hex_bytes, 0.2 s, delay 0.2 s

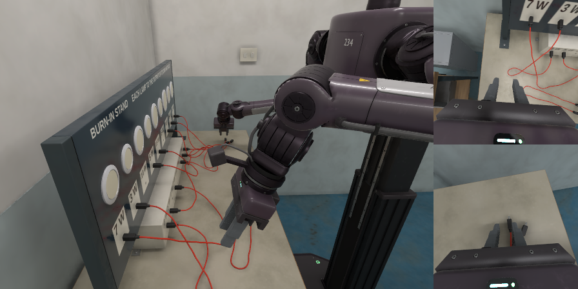R 39 540 1276, 2 84 54, 100 1 -6, 26. L 18 338 326, -41 91 -1, -3 0 100, 30. Base. Camera 596, 0 43 90, 100 1 0

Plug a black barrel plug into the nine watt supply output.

7F38028187F4811805C37800800800800800800BA3800800800
